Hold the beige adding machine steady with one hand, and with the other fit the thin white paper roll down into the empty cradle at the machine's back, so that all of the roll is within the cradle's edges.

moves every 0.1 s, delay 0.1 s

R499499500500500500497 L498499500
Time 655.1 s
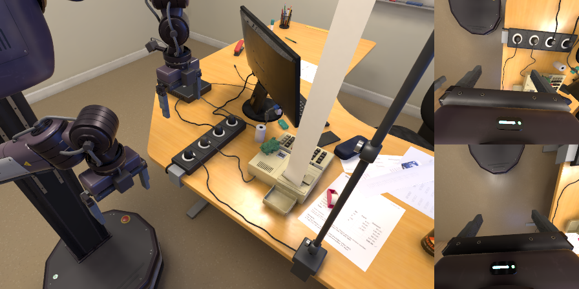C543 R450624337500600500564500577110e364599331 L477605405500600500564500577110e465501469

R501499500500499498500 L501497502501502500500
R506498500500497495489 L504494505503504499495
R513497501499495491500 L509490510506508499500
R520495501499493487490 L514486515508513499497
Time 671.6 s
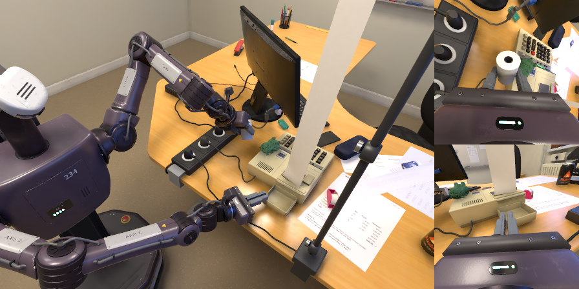C543 R543672377589512544545500411005e418642309 L529653430554579529582459460040e442588463

L493498475486488502500e503490487
L495498475486489502500e507496491
L497499475486489501500
L499499475486489501500
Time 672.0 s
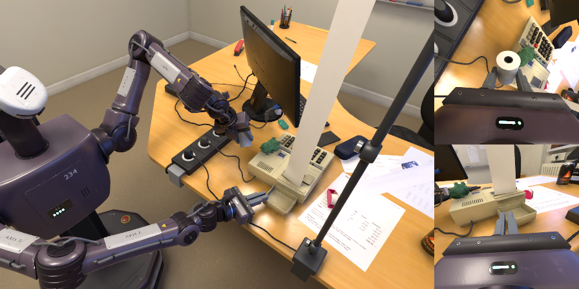C543 R543672377589512544545500411005e418642309 L527653418547586519588455488040e444586459

L500500475486489501500
L502501475485488501500
L504503475486488501500
L507504475486489501500
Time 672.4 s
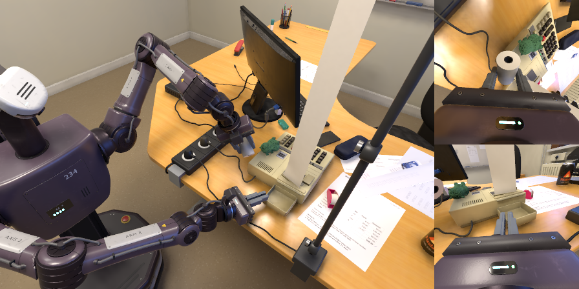C543 R543672377589512544545500411005e418642309 L529654407543590508589457514040e450588457

L509504475486489501500
L512506476486489501500
L514507476486489501500
L517508476486488501500
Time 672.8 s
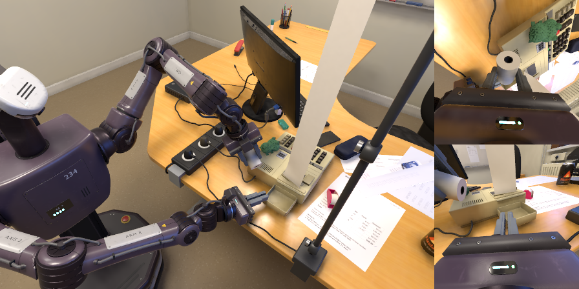C543 R543672377589512544545500411005e418642309 L535657396540591496585464538040e457591455

L519509476486488501500
L521510477485489501500
L522510477485489501500
L522511477486489501500
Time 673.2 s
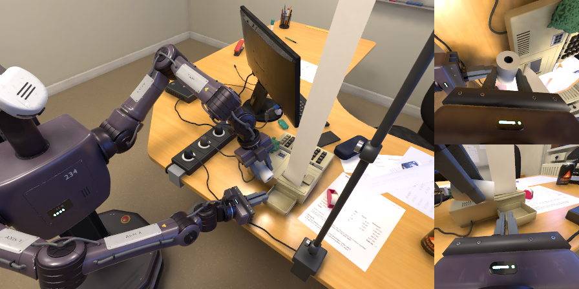C543 R543672377589512544545500411005e418641309 L544661387540590485578475557040e465596452

L522511477486489500500
L523510477486489500500
L522509479487489501500
L516507484490492501500
